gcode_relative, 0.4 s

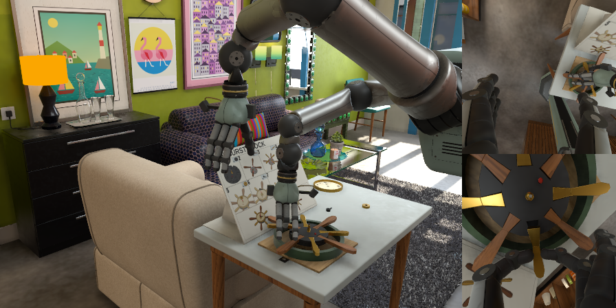R 485 117 62, -6 15 -99, -63 76 16, 9, tips 0 -17 129, 23 91 138, 0 10 131, -23 91 138. L 478 366 351, 0 0 -100, 9 -100 0, 126, tips 0 76 145, 23 -74 147, 0 -74 147, -23 -74 147. Base. Camera -109 1091 640, 61 -74 -29, -77 -64 1

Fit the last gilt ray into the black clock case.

T1 G91 G1 X-0.2 Y0.1 Z-4.7 A0.0 B-0.2 C0.0 S0.0
T2 G91 G1 X-0.1 Y-0.5 Z0.2
